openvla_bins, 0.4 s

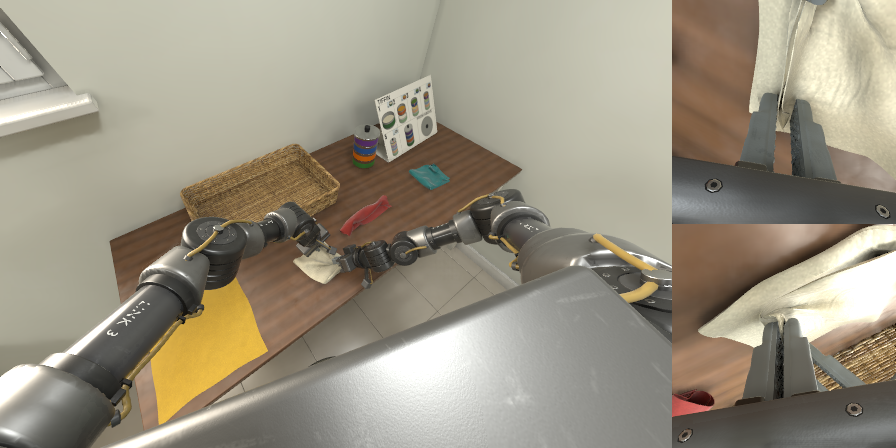R 2 132 842, -60 18 78, -71 33 -62, 3. L -62 85 878, 15 32 94, -71 69 -12, 12. Base. Camera 786, 0 -59 -81

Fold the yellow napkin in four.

131 125 130 128 128 128 51 131 126 130 131 131 126 52 128 128 128
